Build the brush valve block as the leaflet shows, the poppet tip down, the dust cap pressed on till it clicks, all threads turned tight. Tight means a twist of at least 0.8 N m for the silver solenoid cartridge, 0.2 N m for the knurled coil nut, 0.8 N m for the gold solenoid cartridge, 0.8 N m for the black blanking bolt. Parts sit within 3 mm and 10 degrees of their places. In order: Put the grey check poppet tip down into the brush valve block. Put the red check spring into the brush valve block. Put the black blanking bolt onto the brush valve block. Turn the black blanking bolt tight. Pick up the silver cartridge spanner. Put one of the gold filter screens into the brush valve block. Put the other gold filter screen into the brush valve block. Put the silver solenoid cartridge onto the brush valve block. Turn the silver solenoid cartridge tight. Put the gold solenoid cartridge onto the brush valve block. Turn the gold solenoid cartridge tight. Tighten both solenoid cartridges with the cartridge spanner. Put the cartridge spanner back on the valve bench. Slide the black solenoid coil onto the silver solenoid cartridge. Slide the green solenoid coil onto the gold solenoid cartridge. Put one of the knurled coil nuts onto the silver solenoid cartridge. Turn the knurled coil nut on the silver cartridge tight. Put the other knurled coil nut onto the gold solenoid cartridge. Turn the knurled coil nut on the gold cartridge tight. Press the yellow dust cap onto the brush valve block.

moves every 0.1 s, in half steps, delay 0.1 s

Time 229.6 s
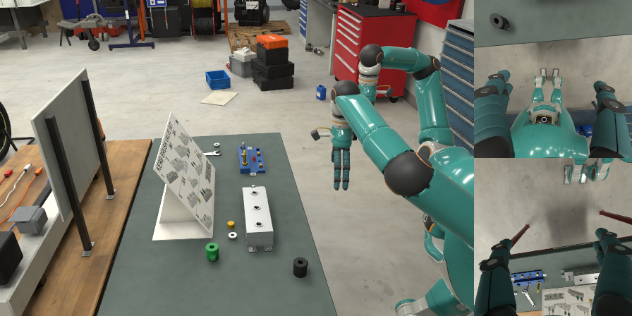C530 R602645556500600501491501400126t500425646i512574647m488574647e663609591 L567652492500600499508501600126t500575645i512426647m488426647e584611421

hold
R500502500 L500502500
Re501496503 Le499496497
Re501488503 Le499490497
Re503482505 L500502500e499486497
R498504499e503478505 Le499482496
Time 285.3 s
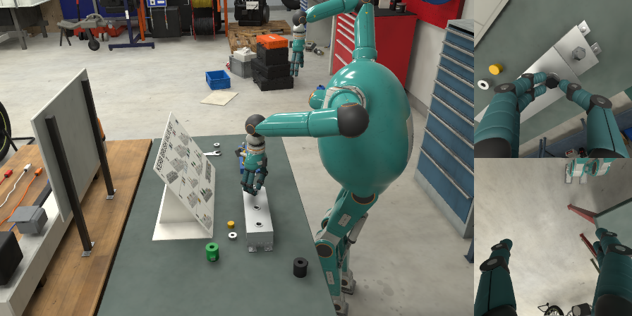C530 R569645722500600501462501408126t500425646i512574647m488574647e642573730 L509690528497600499547502588019t500518645i512482646m488482646e573612492

L497500501500382500500i500499500m500499500e491498501
L497500501500382500500
L497500501500382500500t500501501
L498500499501382498500e491498501
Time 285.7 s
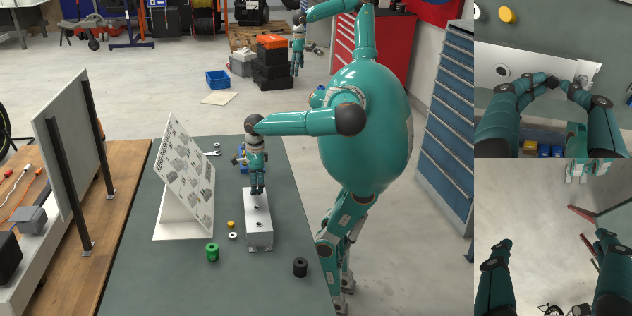C530 R569645722500600501462501408126t500425646i512574647m488574647e642573730 L508690529498600497472502596021t500519645i512481646m488481646e572612493

L499498497500382500500
L497498497500382500500
L499500497500382500500e496500501
L498500499502384501500
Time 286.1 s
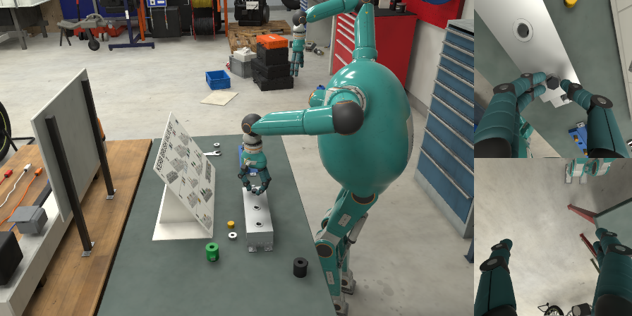C530 R569645722500600501462501408126t500425646i512574647m488574647e642573730 L508689528501600497408502539022t500520646i512481646m488481646e570610493

L500500500502382501500
L501500498500382500500e500500500
L501500498500390500500
L501500498500430500500
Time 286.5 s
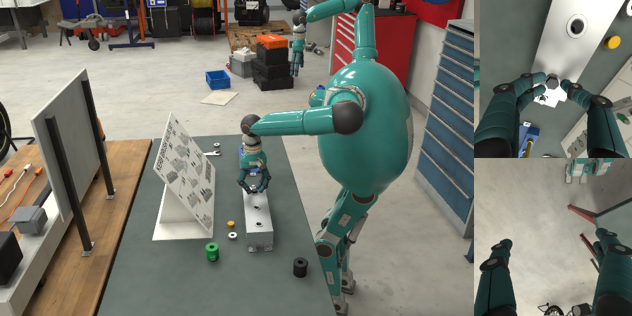C530 R569645722500600501462501408126t500425646i512574647m488574647e642573730 L508689528502600499411501455022t500520646i512481646m488481646e570611493

hold
hold
hold
L498500499500498500500t500495500i500504500m500504500
L498500499500496500500
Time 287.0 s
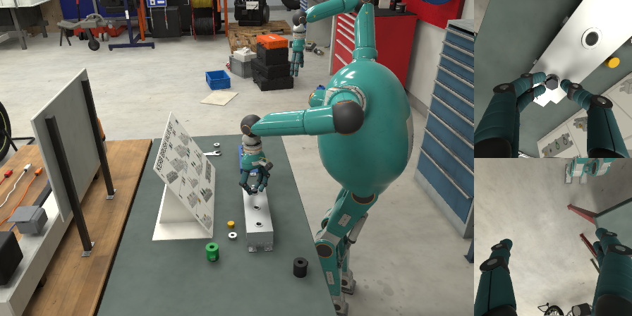C530 R569645722500600501462501408126t500425646i512574647m488574647e642573730 L508690528502600499422501437022t500520646i512481646m488481646e570610493

L499500502500494500500t500495500i500504500m500504500
L499500502t500496500i500504500m500499500
L498500499500498500500t500498499i500501500m500501500
L500500500500502500500t500495498i500502499m500504499
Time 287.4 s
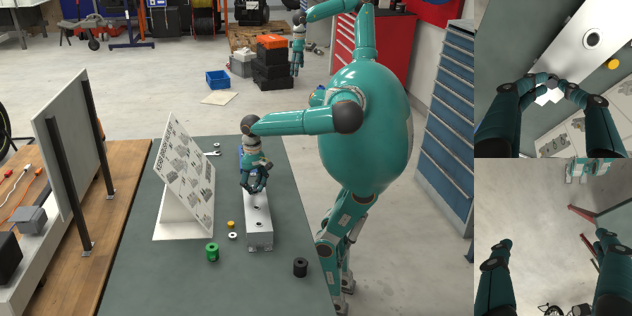C530 R569645722500600501462501408126t500425646i512574647m488574647e642573730 L508689528502600499424501435014t500515646i512485646m488484647e570610493

L499500502500522500500t500493497i500504498m500506498
L499500502500546500500i500505498
L499500502500572500500t500493497m500505498e498506499
L499500502500594500500
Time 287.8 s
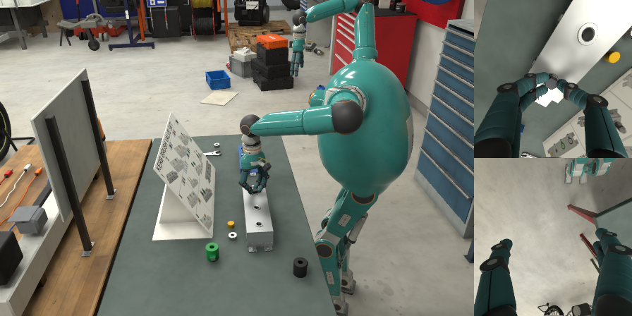C530 R569645722500600501462501408126t500425646i512574647m488574647e642573730 L508690528502600499411501454011t500514645i512486646m488485646e569610493

L499500502500602500500
L501500503500604500500t500492497i500505498m500506498
L501500503500604500500t500491497i500506498m500507498e503506497
L502500501500604500500t500490496
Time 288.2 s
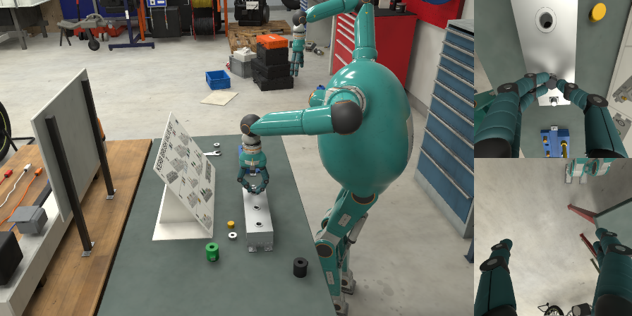C530 R569645722500600501462501408126t500425646i512574647m488574647e642573730 L508690528502600498402502519011t500514645i512486646m488485646e569610494

L502500501499602502500i500506498m500507498
L504500501497604501500
L504500501498604499500e507506498
L503500499500604500500
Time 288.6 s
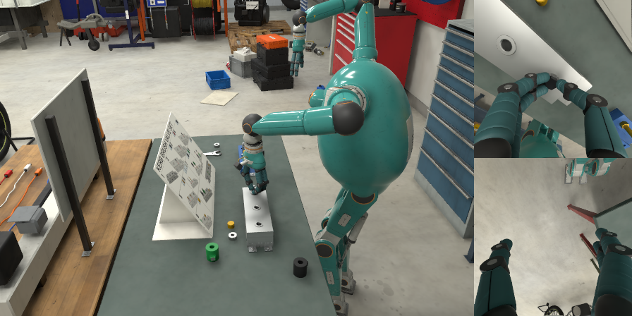C530 R569645722500600501462501408126t500425646i512574647m488574647e642573729 L508690529499600497452502588010t500513645i512487645m488485646e570611493

L503500499500604500500
L503500499500604500500e509504497
L503500497500602500500
L501500496500602500500
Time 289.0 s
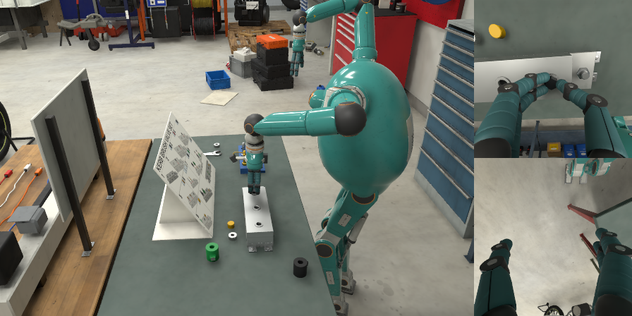C530 R569645722500600501462501408126t500425646i512574647m488574647e642573730 L508690529498600498518502598010t500513645i512487645m488485646e572612493

L501500496500604500500e507504498
L501500496500596500500
L501500498499562502500
hold
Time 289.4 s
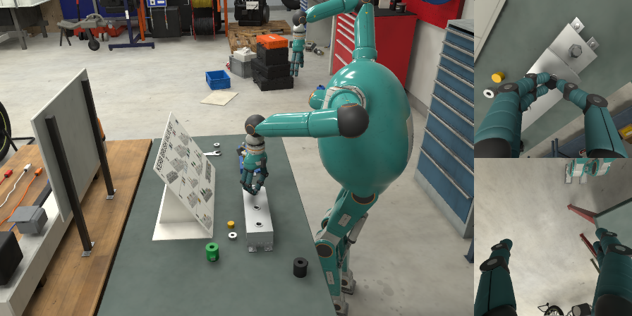C530 R569645722500600501462501408126t500425646i512574647m488574647e642573730 L509690529498600500581502559010t500513645i512487645m488485646e573612492

L499500497
L499500497500500500500t500491497i500505499
Lt500492497i500504499m500505498
Lt500494498i500503499m500504499
Lt500498499i500501499m500502499
Lt500501500i500499500m500499500
Lt500502500i500498500m500498500
Lt500503500i500496500m500497500
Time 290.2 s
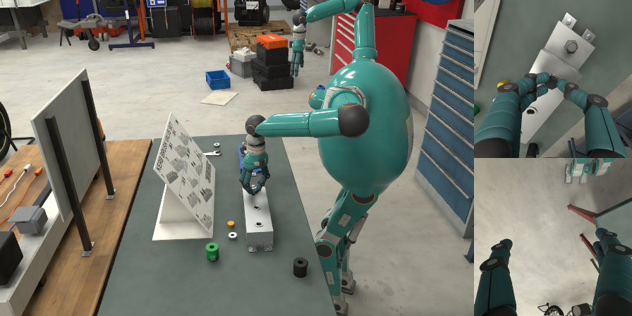C530 R569645722500600501462501408126t500425646i512574647m488574647e642573730 L509690528497600500586502551014t500516646i512486646m488484646e574612492

Lm500497500
Li500497500m500498500
Lt500502500i500499500
Li500499500
Lt500502500
Li500499501m500499500
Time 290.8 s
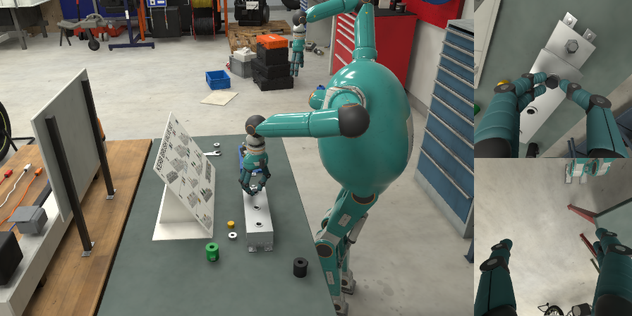C530 R569645722500600501462501408126t500425646i512574647m488574647e642573730 L509690528497600500586502551020t500519646i512482646m488482646e574612492

Li500499501
hold
Lt500501500i500499500
Lt500508503i500492503m500492503
Lt500522505i500476504m500474505
Lt500542503i500457502m500462503
Lt500546498i500455497m500455497
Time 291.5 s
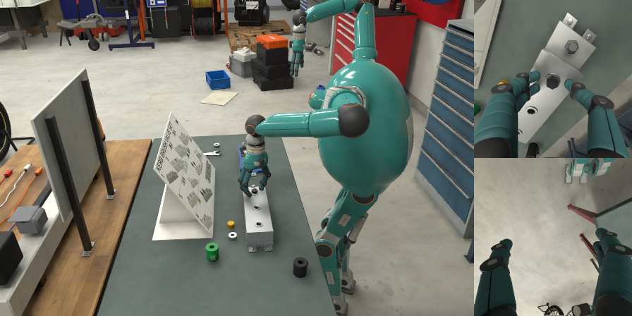C530 R569645722500600501462501408126t500425646i512574647m488574647e642573730 L508689528497600501586502551063t500539651i512458651m488458651e574612492

Lt500533496m500468495
Lt500517495i500484496
Lt500509497
hold
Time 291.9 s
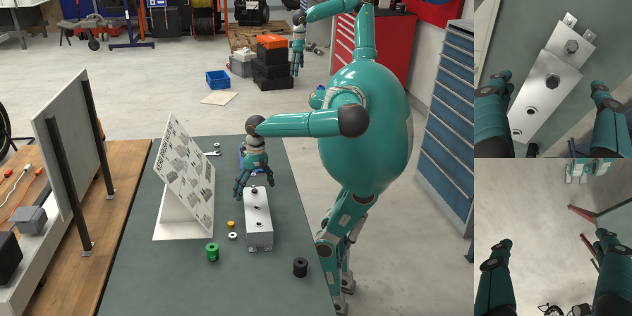C530 R569645722500600501462501408126t500425646i512574647m488574647e642573730 L509690528497600500586502551126t500572646i512428647m488427647e573612492

Lt500502500
L499496502t500495500i500504500m500504500
L500476506t500487500i500512500m500512500
L499458516500498500500m500512500
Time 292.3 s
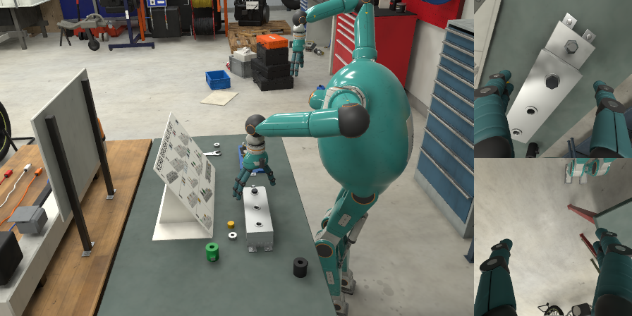C530 R569645722500600501462501408126t500425646i512574647m488574647e642573730 L509688529497600500586502552121t500570646i512432647m488432647e574612492

L498462546501490498500t500490499i500510499m500511499
L494478580501480498500t500493500i500510500m500511500
L490490606499472497500t500494500i500511500m500511500
L487494622501468498500t500494500i500512500m500512500
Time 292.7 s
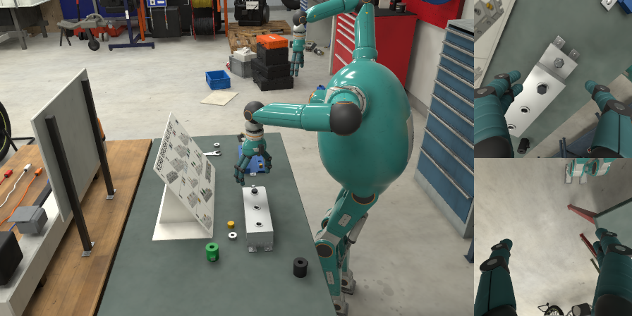C530 R569645722500600501462501408126t500425646i512574647m488574647e642573730 L507682544498600500578502563095t500559646i512446647m488447647e563610495

L481494626500468500500t500493500i500511499m500512497
L475494624500466500500t500492500i500512494m500512492
L465496623501466498500t500492500i500512488m500513485e390478576
L456496620503464499500t500491498i500512486m500511487
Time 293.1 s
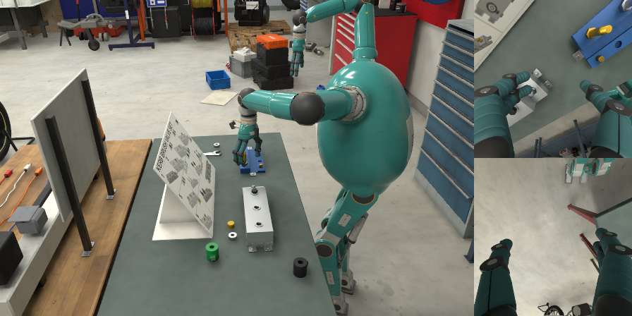C530 R569645722500600501462501408126t500425646i512574647m488574647e642573730 L502681571499600499560502580070t500550646i512462641m488464639e539606508

L442498616502464501500t500491494i500510490m500510492
L433506607500464500500t500491491i500510495m500510498
L424508602503464499500t500490487i500510498m500506499
L417512595503466499500t500489489i500506499m500505499e438502602
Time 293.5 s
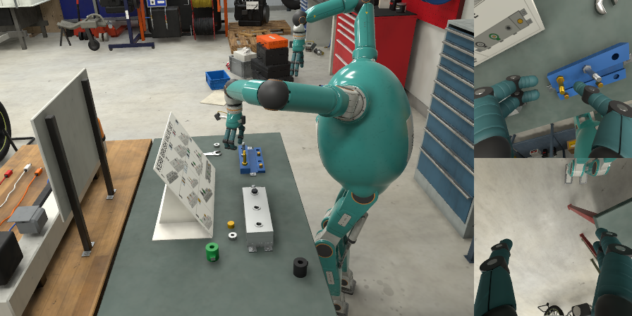C530 R569645722500600501462501408126t500425646i512574647m488574647e642573729 L488682596500600499536501593045t500537636i512475631m488475631e519605531

L413516590502466501500t500491493i500504500m500504500
L408520584501466503500t500493497i500502500m500503500
L404536572502468501500t500494500
L401550561502472501500t500495500
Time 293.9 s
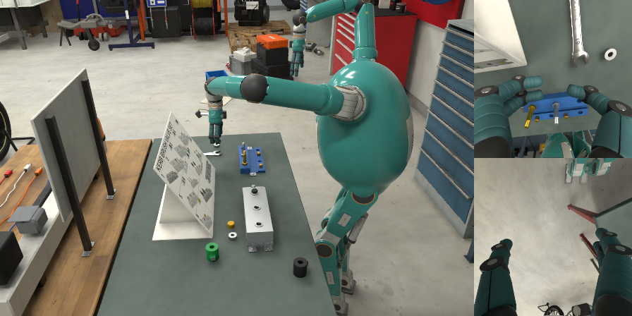C530 R569645722500600501462501408126t500425646i512574647m488574647e642573729 L471685612500600499514501599032t500528629i512478631m488479631e510607548

L407554548501474503500t500496500
L418550541501478503500t500496499i500502499m500502499
L435540532499484502500t500500499i500501500m500501500
L454530519499488502500t500499500m500499500
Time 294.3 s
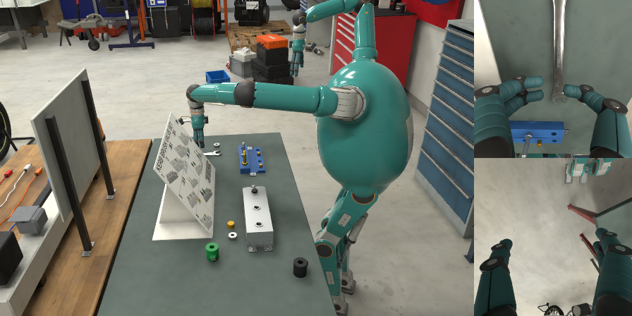C530 R569645722500600501462501408126t500425646i512574647m488574647e642573729 L452696623501600500496500600026t500522629i512479630m488480630e505620570

L474516509t500500501
Li500499500m500499500
hold
hold
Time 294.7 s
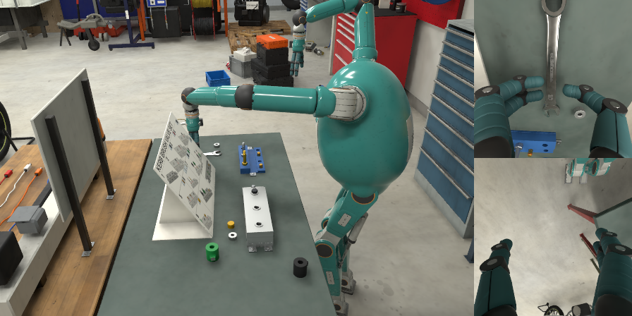C530 R569645722500600501462501408126t500425646i512574647m488574647e642573729 L447699625500600500492500600026t500522630i512479631m488479630e504626579

L497522497
L494542494
L495546494500498500500
L497534497
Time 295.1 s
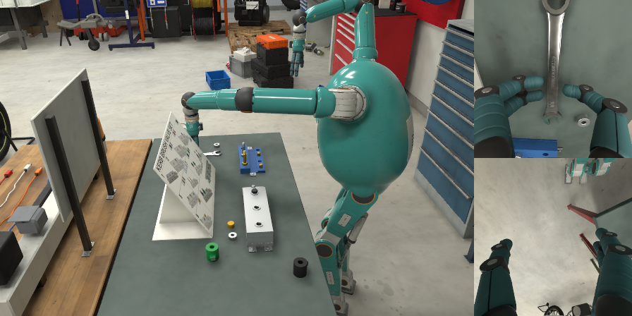C530 R569645722500600501462501408126t500425646i512574647m488574647e642573730 L447705624500600499492501600026t500522630i512479631m488479630e504629580

L498526499
L500522500
L500514500
hold
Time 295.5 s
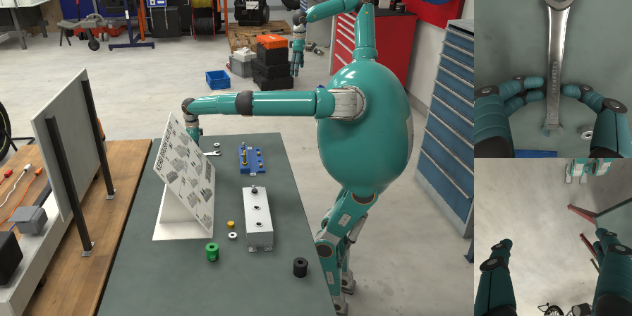C530 R569645722500600501462501408126t500425646i512574647m488574647e642573729 L447710624500600500491500600026t500522629i512479630m488479630e504633581

hold
Lm500500501
Lt500496500i500504501m500504501
hold
Lt500496500i500505500m500505500
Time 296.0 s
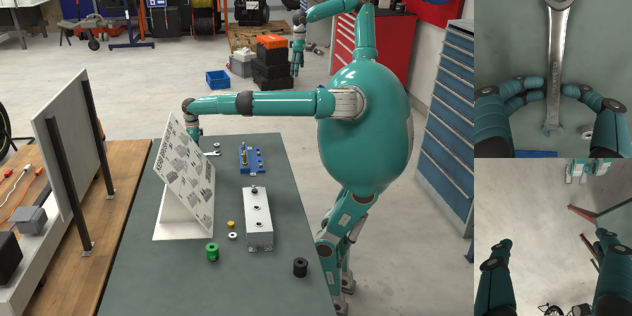C530 R569645722500600501462501408126t500425646i512574647m488574647e642573729 L447710624500600499491500600022t500520629i512480630m488480630e504633581

Lt500501500i500505500m500505500
L499506502t500502500i500505500m500505500
hold
Li500504501m500504501
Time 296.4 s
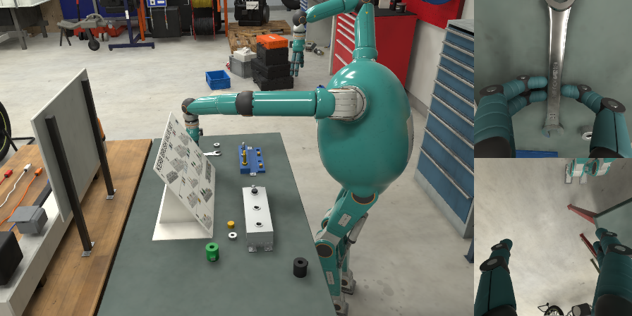C530 R569645722500600501462501408126t500425646i512574647m488574647e642573729 L446710624500600499491501600019t500520629i512485630m488485630e504633581

Li500504501m500504501
Li500505500m500505500
Lt500498500i500501500m500501500
Lt500495499i500502499m500502499
Lt500492497i500504498m500504498
Lt500492496i500506497m500506497
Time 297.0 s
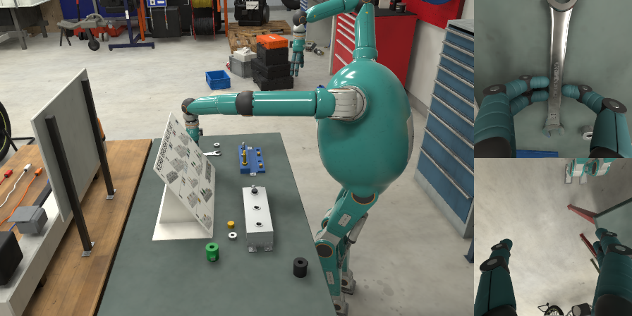C530 R569645722500600501462501408126t500425646i512574647m488574647e642573729 L446710624500600499491501600017t500520629i512486630m488486630e504633581

Lt500493497
Lt500493497i500507497m500507497
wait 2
L499502502
L499500502
L501498503
L501496503
L500494500
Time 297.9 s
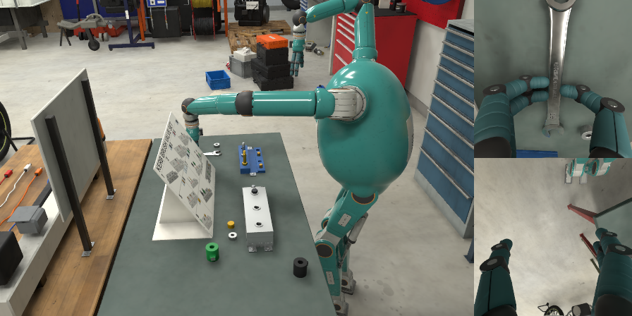C530 R569645722500600501462501408126t500425646i512574647m488574647e642573730 L446710624500600500491500600014t500518629i512487630m488487630e504632580

hold
L500498500t500495498i500505498m500505498
L500496500t500497498i500502499m500503499
hold
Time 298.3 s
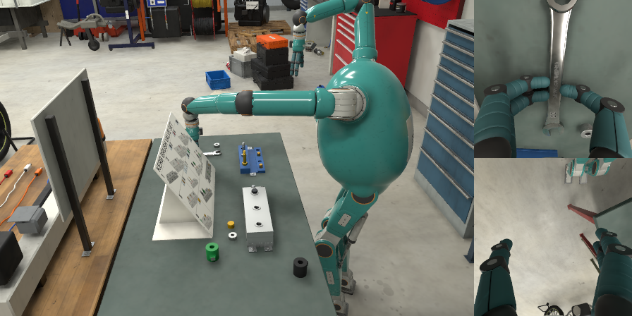C530 R569645722500600501462501408126t500425646i512574647m488574647e642573730 L446709624500600500491500600014t500518629i512488630m488488630e504632580

L500496500t500497498m500502499
Lt500495498i500503499m500504499
L502496501i500504499
L502494501t500494498
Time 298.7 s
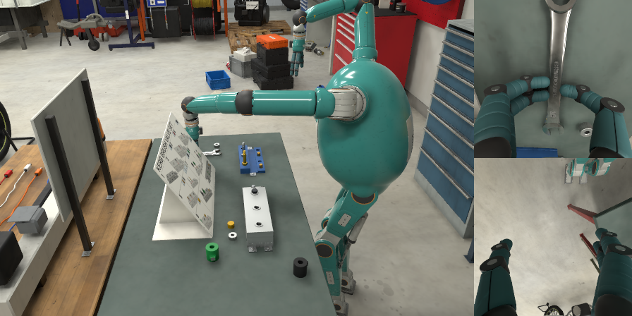C530 R569645722500600501462501408126t500425646i512574647m488574647e642573730 L446708624500600500491500600014t500518630i512488630m488487631e504632580

L500490500t500494497i500505498m500505498
L500484500
L500482500t500493496i500506497m500506497
L500480500
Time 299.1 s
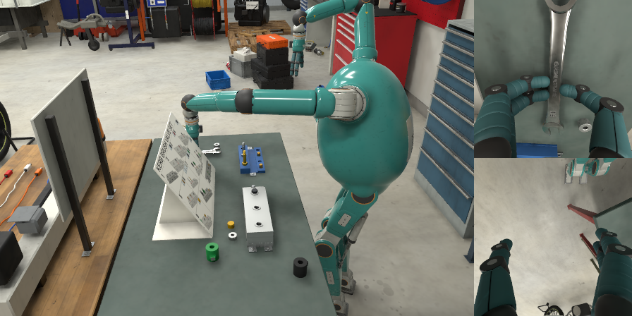C530 R569645722500600501462501408126t500425646i512574647m488574647e642573729 L446705624500600500491500600013t500518630i512488631m488487631e504630580

L500482500
L500486500t500492495i500507496m500507496
hold
hold
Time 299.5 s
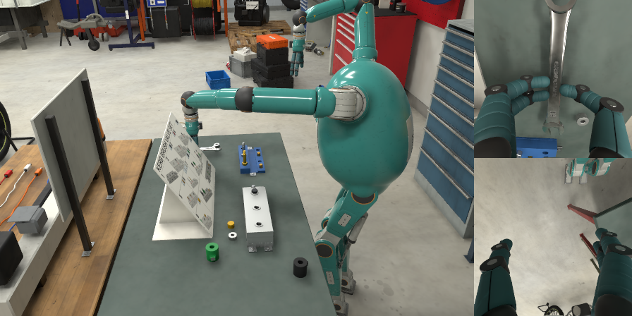C530 R569645722500600501462501408126t500425646i512574647m488574647e642573729 L446703624500600500491500600013t500518630i512488631m488488631e504628579

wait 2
R503500505500498500500
R507498511499494502500
R511498518499492504500e520512510
R516498524499488504500e525514512
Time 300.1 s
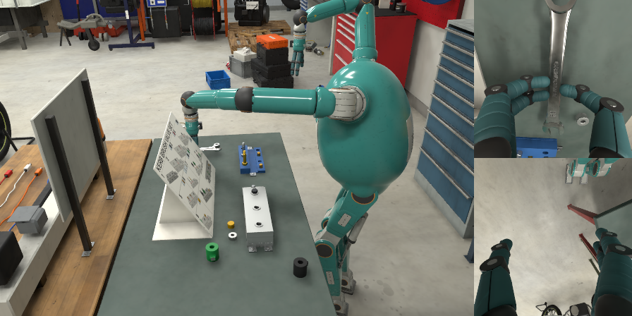C530 R570644724499600500465500406126t500425646i512574647m488574647e645575731 L446703624500600500491500600013t500518630i512488631m488488631e504628579

R518498529501484504500e530522518
R521500532501480504500e535528524
R523508533499476504500e535536528
R522512530496470505500e535542530
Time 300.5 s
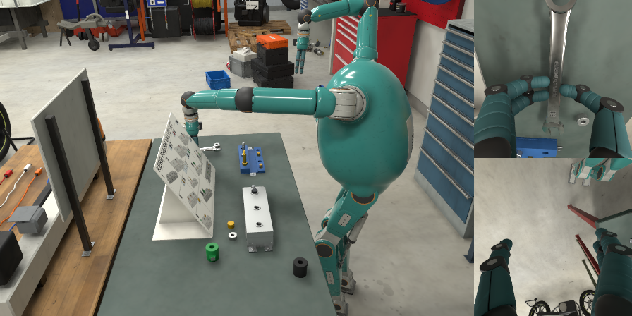C530 R574644730496600499477498403126t500425646i512574647m488574647e650579735 L446703624500600500491500600013t500518630i512488631m488488631e504628579

R521518528496466505500
R516522522498460506500
R510528516499456504500e511558537
R503534509497452501500e498560539
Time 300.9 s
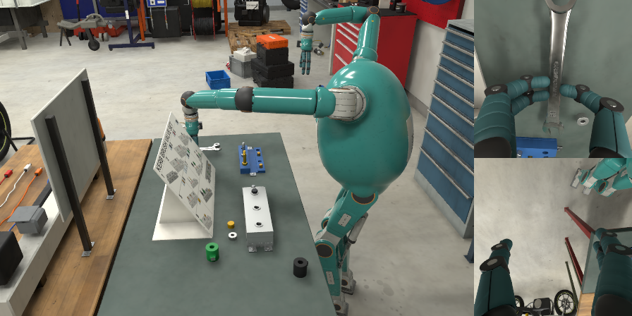C530 R578649735492600495505495400126t500425646i512574647m488574647e657591742 L446703624500600500491500600013t500518630i512488631m488488631e504628579

R496536501497448501500e489562541
R489536494499444502500
R485536489501442503500e470558537
R478534483503442503500e461550530
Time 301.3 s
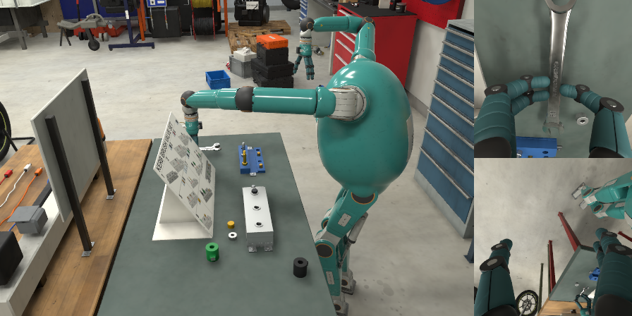C530 R576657735494599491545494411126t500425646i512574647m488574647e654604751 L446703624500600500491500600013t500518630i512488631m488488631e505628580

R474526477506442502500e454540525
R474524475506444500500e449534522 L498496499502500501500
R472520474506448500500e446524519
R474516475508450501500e448518511
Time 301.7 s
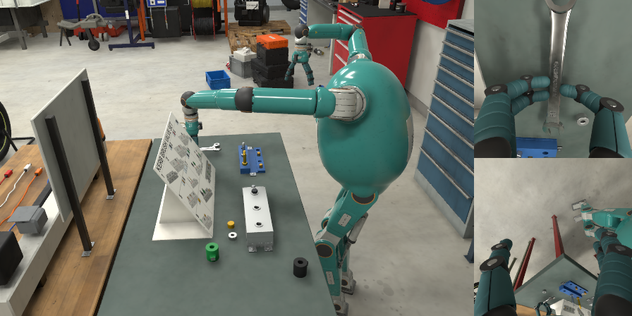C530 R571663730497600492578498438126t500425646i512574647m488574647e645614757 L446703624500600500491500600013t500518630i512488631m488488631e504628579

R478512476509456499500e451512508
R481510479507462498500e456508505
R484506484506470500500e466504502
R489504488504478499500e474508502
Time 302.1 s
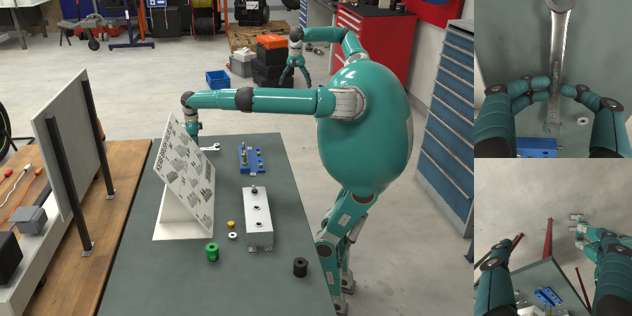C530 R566665725500600498595500468126t500425646i512574647m488574647e632617759 L446703624500600500491500600013t500518630i512488631m488488631e504629579

R492500491504486499500e483500501
R497502495502494501500e492498499
hold
R500500500
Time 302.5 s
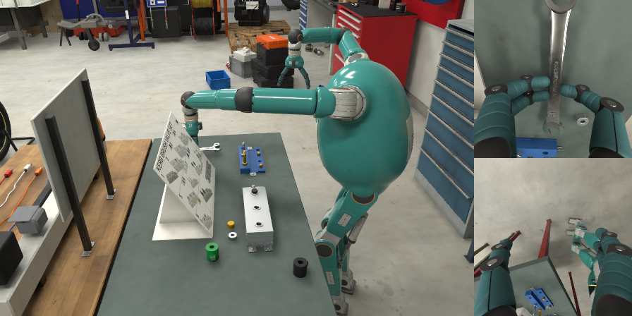C530 R565665724500600500597500474126t500425646i512574647m488574647e630617759 L446703624500600500491500600013t500518630i512488631m488488631e504628579

hold
hold
R500500500498498499500t500508500i500492500m500492500 L523484507
R501500498t500512500i500488500m500488500 L549466518498500499500e502454473
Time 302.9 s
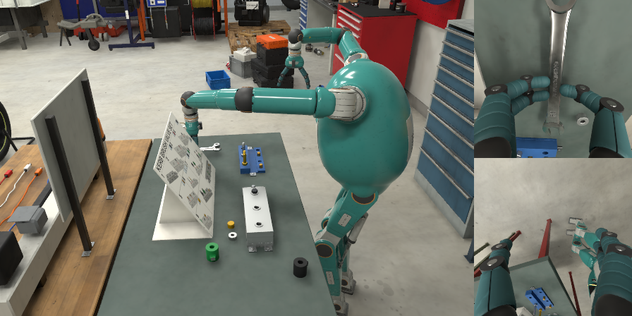C530 R564665724500600500597500475126t500427646i512572647m488572647e630617759 L448702625500600500491500600013t500518630i512488631m488488631e504627577

Rt500511500i500489500m500489500 L570446524t500491494i500506497e506436468
Rt500508499i500490499m500490499 L587438530e508434467
Rt500507500i500489500m500489500 L596432535e512434470
Rt500506500i500489500m500489500 L602426536e515436480
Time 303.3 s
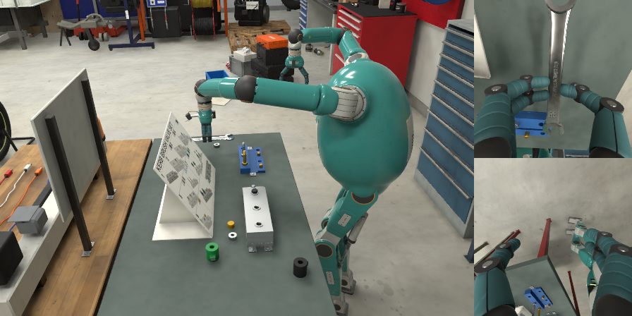C530 R565665723500600499597500475099t500440646i512556647m488556647e630617759 L466689631499600500491500600013t500518630i512488631m488487631e506612570

Rt500506500i500488500m500488500 L604424537e516440488
Rt500507500i500489500m500489500 L604422537501502498500e518444495
Rt500508500i500489500m500489500 L598430535e518450504
Rt500508500i500488500m500488500 L586436532e518454508
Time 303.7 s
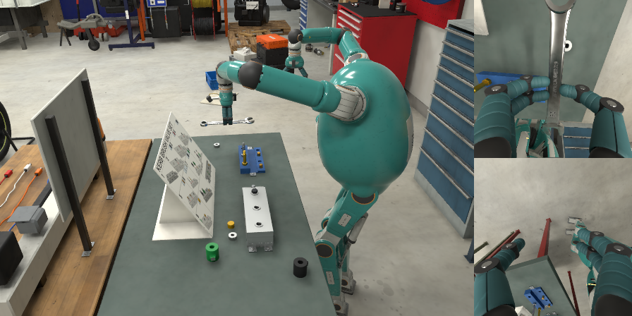C530 R565665724500600499597500475080t500447646i512544647m488544647e630617759 L485675638499600500492500600013t500517630i512488631m488487631e509603568

Rt500509500i500488500m500488500 L566452523
Rt500509500i500488500m500488500 L547464517
Rt500509500i500488500m500488500 L524482510
Rt500511500i500487500m500487500
